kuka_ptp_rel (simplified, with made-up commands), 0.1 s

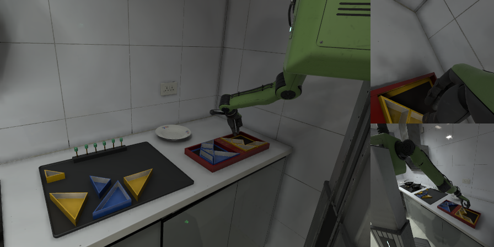R joints -5 40 67 -79 85, 262 -589 76, -31 -3 -95, -5 -100 5, 13, tips 15 33 125, 24 61 126, 6 61 125, -10 40 66. Torso joints 909. Base. Camera 167 570 550, 29 -89 -36, -94 -33 6

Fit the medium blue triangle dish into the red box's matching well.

PTP_REL {A1 2.33, A2 -0.65, A3 -1.92, A4 -1.52, A5 5.20}
GRIP(14.0)
